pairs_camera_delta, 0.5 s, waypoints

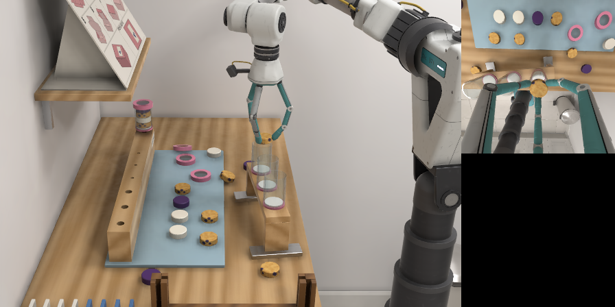R 82 -44 1620, -1 90 44, 46 -38 80, 37, tips 0 -24 199, 22 13 199, -22 13 199. Base. Camera 868, 1 -90 -43

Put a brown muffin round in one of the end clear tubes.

position x=-4 y=+9 z=+4 rotation rx=+0.0 ry=-0.1 rz=+0.0 grip=+4 thumb thumb_x=+0 thumb_y=-3 thumb_z=+0 index index_x=+1 index_y=+1 index_z=+0 middle middle_x=-1 middle_y=+0 middle_z=+0 | base forward=+0 left=+0 turn_left=+0.0
